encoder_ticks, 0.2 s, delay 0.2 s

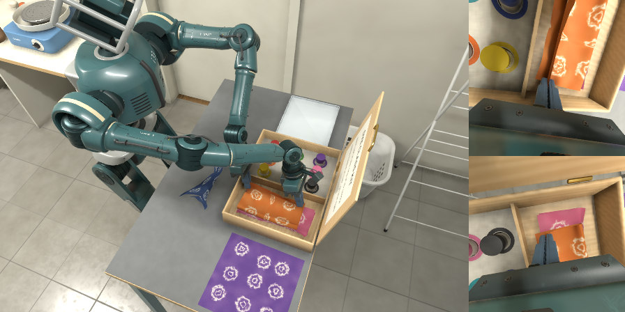R joints 83 -7 -113 32 -97 66 -136, 655 -56 48, 31 -20 -93, -1 -98 21, 2. L joints 100 3 -128 92 -100 40 -83, 467 -47 46, 26 -21 -94, -2 -98 21, 2. Torso joints 421. Base. Camera 720 -674 1091, -26 55 -79, 93 37 -5
2987,1970,759,2409,944,2803,505,2,3190,2087,592,3100,913,2508,1102,2,421,0,0,2048

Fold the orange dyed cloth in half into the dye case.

2978,1954,756,2383,942,2804,498,0,3185,2093,587,3101,903,2499,1106,0,421,0,0,2048
